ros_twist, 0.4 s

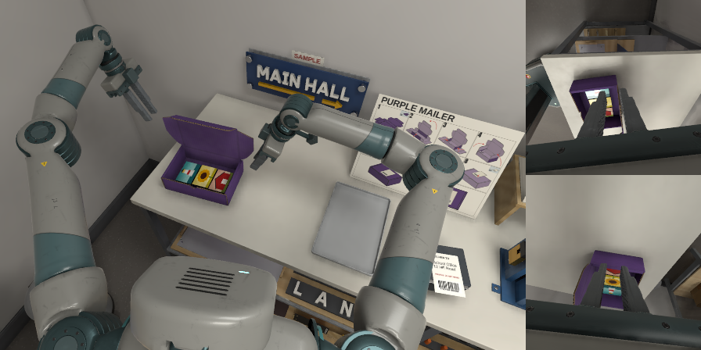R 631 -11 155, 12 39 -91, -97 23 -3, 26. L 768 351 204, -6 -35 -93, 98 -20 2, 26. Base. Camera -9 -68 924, 61 4 -79, 7 -100 1

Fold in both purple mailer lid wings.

right_twist: {linear: {x: 0.121, y: -0.015, z: 0.043}, angular: {x: -0.08, y: 0.01, z: 0.00}}
right_gripper: {position: 0.026}
left_twist: {linear: {x: 0.014, y: -0.009, z: -0.030}, angular: {x: 0.00, y: -0.01, z: -0.04}}
left_gripper: {position: 0.026}
cmd_vel: {linear: {x: 0.000, y: 0.000}, angular: {z: 0.000}}
